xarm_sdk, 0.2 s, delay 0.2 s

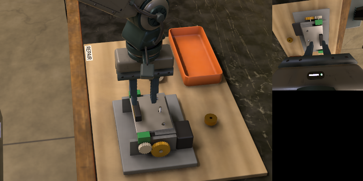R 494 31 132, 0 0 -100, -100 8 0, 30. Base. Camera 326 -644 784, 16 72 -67, 97 -22 0
arm.set_servo_cartesian([494.0, 30.7, 132.0, -179.8, 0.3, -94.8])
arm.set_gripper_position(232)
base.move(0.0, 0.0, 0.0)

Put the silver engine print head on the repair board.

arm.set_servo_cartesian([480.7, 31.7, 126.3, -180.0, -0.1, -94.7])
